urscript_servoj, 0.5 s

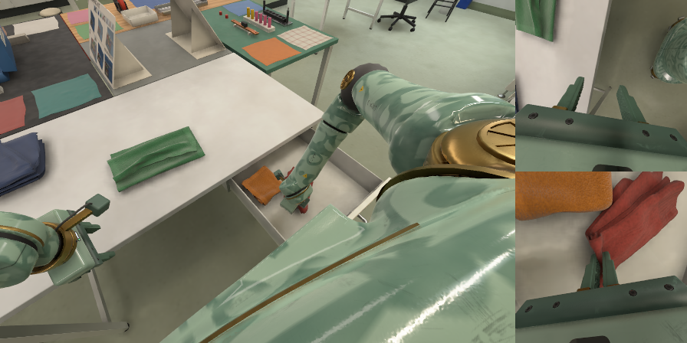R joints 76 43 -147 102 -164 60 73, 300 -374 715, 12 -31 -94, 18 -93 33, 7. L joints 71 44 -85 128 82 -101 25, 410 137 972, 34 -8 -94, -94 0 -34, 56. Torso joints 386. Base. Head -38 55. Camera 107 -44 1412, 45 -35 -82, -61 -79 0
servoj([1.3318, 0.7556, -2.5636, 1.7735, -2.8553, 1.0399, 1.2759]) # right
rq_move(239) # right
servoj([1.2471, 0.7632, -1.4845, 2.2284, 1.4329, -1.7715, 0.4277]) # left
rq_move(125) # left
set_torso([0.386])
set_base([0.000, 0.000, 0.0000])
set_head([-0.6619, 0.9587])

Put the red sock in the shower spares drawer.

servoj([1.3307, 0.7929, -2.5618, 1.7440, -2.8611, 0.9945, 1.2616]) # right
rq_move(243) # right
set_base([0.000, 0.000, 0.0001])
